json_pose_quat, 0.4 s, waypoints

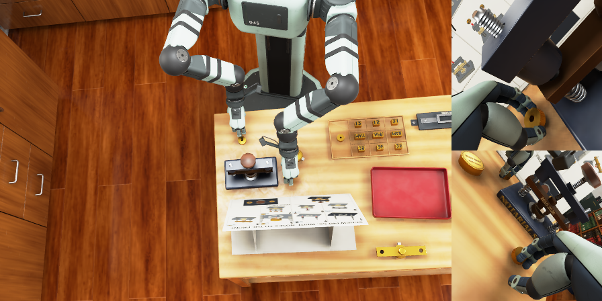R 392 -44 42, 0 0 -100, 97 23 0, 19, tips 12 24 104, 20 55 105, 5 55 105, -8 34 56. L 531 151 22, 0 0 -100, -94 -34 1, 22, tips 13 -22 104, 20 -56 105, 5 -57 105, -8 -36 47. Base. Camera 974 224 1637, -29 -18 -94, -23 97 -11
{"right": {"position": [0.392, -0.044, 0.042], "rotation": [0.001, 0.621, 0.784, -0.002], "gripper": 0.019, "thumb": [0.012, 0.024, 0.104], "index": [0.020, 0.055, 0.105], "middle": [0.005, 0.055, 0.105], "ring": [-0.008, 0.034, 0.056]}, "left": {"position": [0.531, 0.151, 0.022], "rotation": [0.003, 0.819, -0.574, -0.001], "gripper": 0.022, "thumb": [0.013, -0.022, 0.104], "index": [0.020, -0.056, 0.105], "middle": [0.005, -0.057, 0.105], "ring": [-0.008, -0.036, 0.047]}, "base": [0.000, 0.000, 0.000]}

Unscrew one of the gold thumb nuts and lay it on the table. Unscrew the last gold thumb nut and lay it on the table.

{"right": {"position": [0.392, -0.044, 0.054], "rotation": [0.001, 0.621, 0.783, -0.003], "gripper": 0.035, "thumb": [0.012, 0.015, 0.104], "index": [0.020, 0.064, 0.105], "middle": [0.005, 0.064, 0.105]}, "left": {"position": [0.530, 0.152, 0.016], "gripper": 0.009, "thumb": [0.013, -0.023, 0.104], "middle": [0.005, -0.056, 0.105]}}
